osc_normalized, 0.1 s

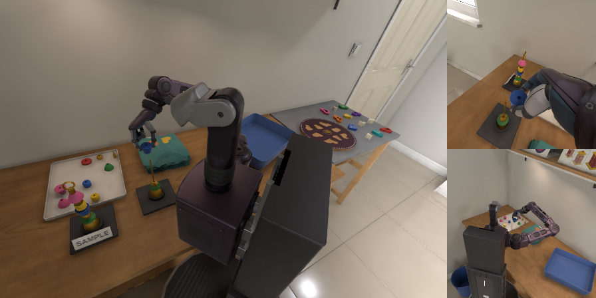R 345 -80 231, -39 24 -89, 51 86 1, 17, tips 13 18 104, 13 57 105, 5 38 53, -9 36 48, -18 34 43. Base. Camera -62 280 656, 28 -72 -63, -90 -43 10

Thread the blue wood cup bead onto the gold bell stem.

[-0.007, 0.005, -0.001, 0.000, 0.000, 0.000, 0.95, 0.000, 0.000, 0.000, 0.000, 0.000, 0.000, 0.000, 0.000, 0.000, 0.000, 0.000, 0.000, 0.000, 0.000, 0.000, 0.000, 0.000, 0.000]
